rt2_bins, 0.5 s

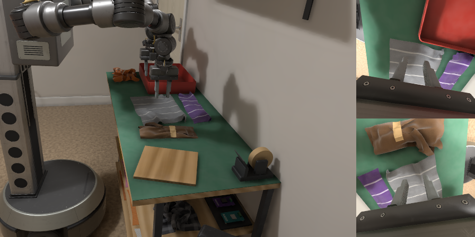R 549 -230 132, 0 0 -100, -99 -12 0, 36. L 515 49 132, 0 0 -100, 99 12 0, 36. Base. Camera 421 -1403 608, 15 88 -44, 99 -13 8

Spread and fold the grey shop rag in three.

0 126 124 82 128 128 128 184 114 132 83 128 128 128 173 128 128 128
